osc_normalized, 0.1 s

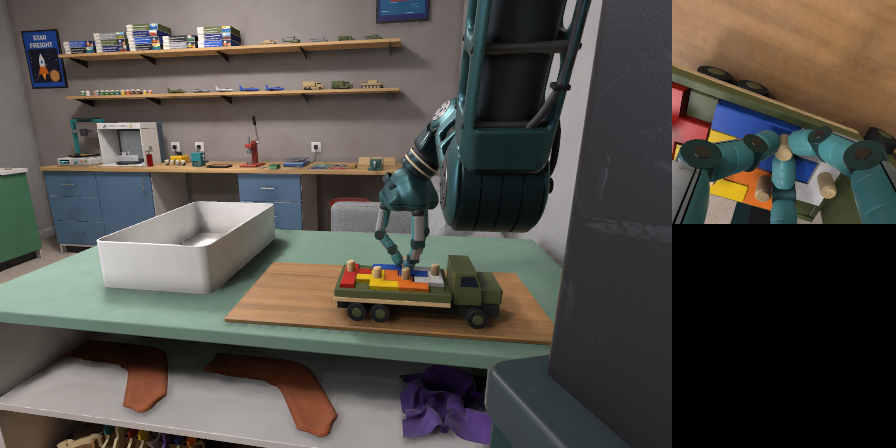R 453 -62 90, 0 1 -100, -48 -88 0, 8, tips 0 -12 152, 11 6 152, -10 6 152. Base. Camera -162 183 329, 95 -18 -26, -19 -98 -1

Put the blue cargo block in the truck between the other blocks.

[0.000, 0.000, 0.000, 0.000, 0.000, 0.000, 1.00, 0.000, -0.095, 0.046, 0.102, 0.065, 0.071, -0.109, 0.072, 0.078, 0.000, 0.000, 0.000]
